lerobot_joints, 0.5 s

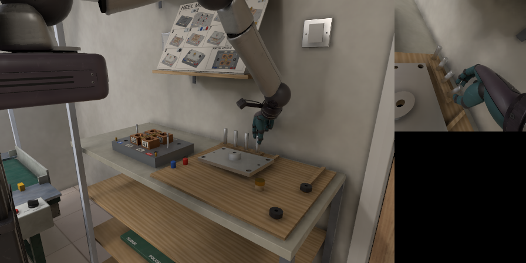R joints 13 84 6 55 -113 -39 62, 713 19 81, 11 14 -98, 62 77 17, 28, tips 15 25 124, 24 68 125, 6 68 126, -10 40 67, -21 39 60. Torso joints 874. Base. Camera -9 -557 380, 58 76 -29, 80 -60 -1
{"j1.pos": 13.4, "j2.pos": 83.6, "j3.pos": 5.9, "j4.pos": 55.2, "j5.pos": -113.0, "j6.pos": -39.4, "j7.pos": 61.5, "grip.pos": 29, "thumb_x.pos": 15.0, "thumb_y.pos": 25.4, "thumb_z.pos": 124.4, "index_x.pos": 23.7, "index_y.pos": 68.3, "index_z.pos": 125.3, "middle_x.pos": 5.9, "middle_y.pos": 67.7, "middle_z.pos": 125.5, "ring_x.pos": -9.8, "ring_y.pos": 40.2, "ring_z.pos": 66.6, "little_x.pos": -20.9, "little_y.pos": 39.4, "little_z.pos": 59.6, "t1.pos": 873.8, "forward.pos": 0.0, "left.pos": 0.0, "turn_left.pos": 0.0}

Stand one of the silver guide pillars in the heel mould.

{"j1.pos": 13.6, "j2.pos": 84.2, "j3.pos": 6.2, "j4.pos": 54.9, "j5.pos": -112.6, "j6.pos": -39.1, "j7.pos": 60.9, "grip.pos": 10, "thumb_x.pos": 15.0, "thumb_y.pos": 35.4, "thumb_z.pos": 124.4, "index_x.pos": 23.7, "index_y.pos": 57.3, "index_z.pos": 125.3, "middle_x.pos": 5.9, "middle_y.pos": 62.7, "middle_z.pos": 125.5, "ring_x.pos": -9.9, "ring_y.pos": 40.3, "ring_z.pos": 67.0, "little_x.pos": -20.8, "little_y.pos": 39.5, "little_z.pos": 59.1, "t1.pos": 873.8, "forward.pos": -0.1, "left.pos": -0.2, "turn_left.pos": 0.0}
